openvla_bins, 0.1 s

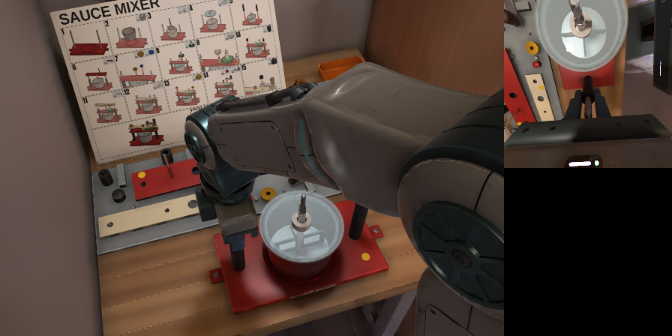R -26 102 699, 4 64 77, 27 74 -62, 21. Camera 1599, -4 -64 -77

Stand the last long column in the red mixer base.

128 129 129 128 128 128 0
